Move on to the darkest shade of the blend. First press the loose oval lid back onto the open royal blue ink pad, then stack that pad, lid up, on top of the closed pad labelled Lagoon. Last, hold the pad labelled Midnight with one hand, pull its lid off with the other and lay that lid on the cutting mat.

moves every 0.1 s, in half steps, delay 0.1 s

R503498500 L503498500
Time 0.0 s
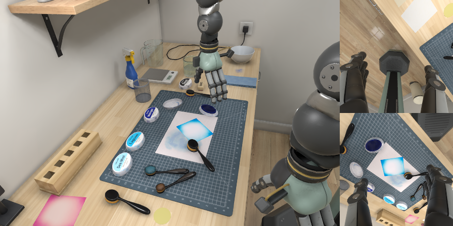C538 R528613430501600500543500410126t500425645i523574647m500574647r477574647e576523481 L549612307500600500456500590126t500576645i523426647m500426647r477426647e594511256

Li500498499r500498499
Li500490495r500490495
Li500486493r500486493
Li500480489r500480489
Li500485491r500485491
Li500487491r500487491
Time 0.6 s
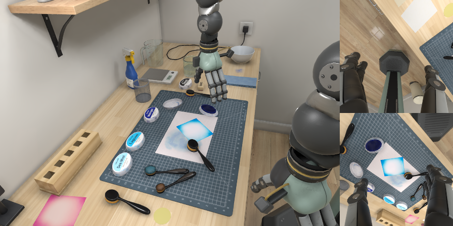C538 R528613430501600500543500410126t500425645i523574647m500574647r477574647e576523481 L549612307500600500456500590126t500576645i523409638m500426647r477409638e594511256

Li500491492r500491492
hold
hold
hold
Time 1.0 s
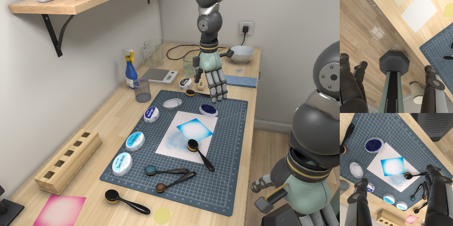C538 R528613430501600500543500410126t500425645i523574647m500574647r477574647e576523481 L549612307500600500456500590126t500576645i523399630m500426647r477399630e594511256

Li500499500r500499500
Li500500501r500500501
Re500504497 Li500500501r500500501
R503496500
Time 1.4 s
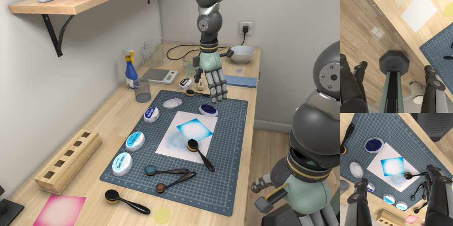C538 R528613430501600500543500410126t500425645i523574647m500574647r477574647e576523481 L549612307500600500456500590126t500576645i523397629m500426647r477397629e594511256

Re499510499 Le497502500
R494524511499488504500t500503500i500496500m500496500r500496500 L499502507513490496500t500496500m500504500
R480564528496472513500t500505500i500495500m500495500r500495500 L494508520533476490500t500493500m500508500
R474588545496460516500 L490510527544468485500t500490500m500510500
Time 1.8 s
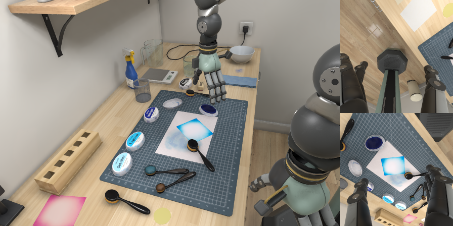C538 R526617432498600499549500413126t500426645i523571647m500571647r477571647e577527481 L549613308502600507451495587126t500573645i523399631m500428647r477399631e594512255

R471586551496456516500t500504500i500496500m500496500r500496500 L487510530547466485500t500489500m500510500
R467574552500452514500t500499500i500501500m500501500r500501500 L488512531548464483500t500491500m500510500
R464562555504448516500t500510502i500495501m500495501r500495501 L490514530550464485500t500492500m500511500
R460542556508446514500t500500499i500499500m500499500r500499500 L490512530550464485500t500494500m500510500
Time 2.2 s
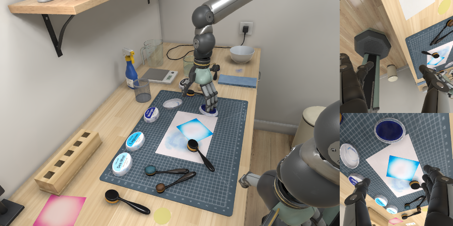C538 R519635443490599495576504435121t500430645i523568647m500568647r477568647e584536483 L546615316507591542429475566103t500562646i523399631m500441647r477399631e599524247

R461528558511444511500t500503501 L491512531550464485500t500494499m500504500
R460514559514442509500t500514502i500493501m500493501r500493501 L491514531548464483500t500494499m500504500
R460508562516442504500t500499499i500501499m500501499r500501499e462468487 L493514530547464485500t500499500m500506500
R463500556513450502500t500505501i500498501m500498501r500498501e466484486 L493510527541470488500t500503500m500501500
